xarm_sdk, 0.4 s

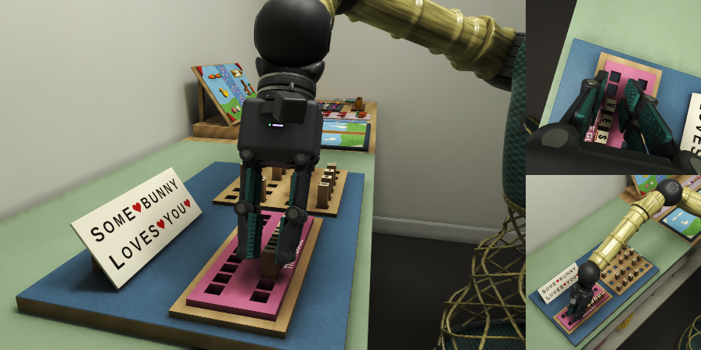R 798 335 846, 18 39 -90, 91 -42 0, 26. Camera 866 703 1036, -16 -94 -30, -99 16 1
arm.set_servo_cartesian([797.5, 334.6, 845.8, -180.0, -25.5, 65.1])
arm.set_gripper_position(199)

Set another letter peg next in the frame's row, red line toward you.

arm.set_servo_cartesian([796.1, 331.8, 861.8, -179.6, -25.1, 63.9])
